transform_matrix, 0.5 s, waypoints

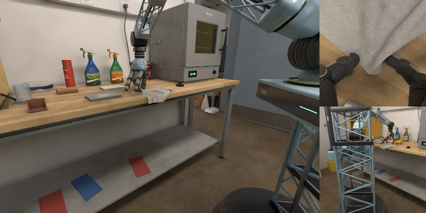R 721 -394 877, 0 0 -100, 21 98 0, 50, tips 0 -38 176, 30 124 157, 0 35 178, -30 122 160. Camera 494 541 1053, 11 -95 -30, -99 -11 0
matrix: -0.978 0.209 -0.001 0.721 0.209 0.978 0.000 -0.394 0.001 0.000 -1.000 0.877; gripper: 0.050; thumb: 0.000 -0.038 0.176; index: 0.030 0.124 0.157; middle: 0.000 0.035 0.178; ring: -0.030 0.122 0.160

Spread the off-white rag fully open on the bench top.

matrix: -0.977 0.213 -0.001 0.720 0.213 0.977 0.001 -0.395 0.001 0.000 -1.000 0.900; gripper: 0.065; thumb: 0.000 -0.047 0.176; middle: 0.000 0.045 0.178; ring: -0.030 0.125 0.157
